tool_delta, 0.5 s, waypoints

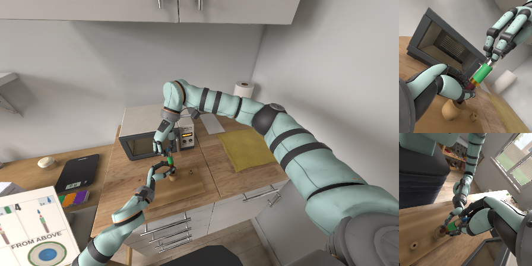R -102 362 314, 12 99 -4, -68 5 -73, 11, tips 11 29 105, 19 54 105, 3 50 102. L -101 449 308, 84 7 54, 54 0 -84, 9, tips 13 -28 106, 19 -50 104, 3 -50 102. Base. Camera 674, 1 66 75, 100 -2 0

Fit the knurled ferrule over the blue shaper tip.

R501499500495500538489t502509498i499495499m500496498 L500500500500500500491t501481493i499509497m501509496 B500500500
